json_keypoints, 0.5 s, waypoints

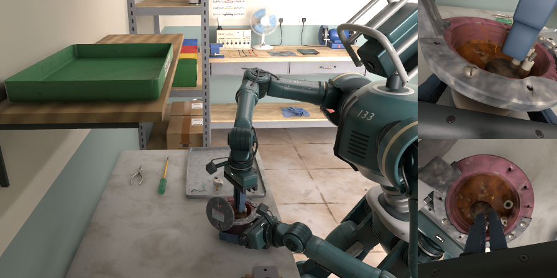R 436 28 94, 0 0 -100, 39 -92 0, 7. L 449 35 24, 70 -65 -29, -68 -74 2, 99. Base. Camera 568 956 703, -5 -92 -39, -100 5 -1
{"right": {"points": [435.8, 27.5, 214.3, 430.4, 40.5, 94.4, 441.1, 15.1, 94.3]}, "left": {"points": [365.2, 112.9, 58.8, 409.2, -8.8, 24.7, 489.5, 78.5, 22.7]}, "base": [0.0, 0.0, 0.000]}

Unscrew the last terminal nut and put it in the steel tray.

{"right": {"points": [436.2, 25.3, 214.2, 438.0, 46.9, 94.3, 434.6, 4.6, 94.1]}, "left": {"points": [365.3, 113.2, 59.3, 412.6, -5.0, 25.3, 486.2, 75.2, 23.5]}}
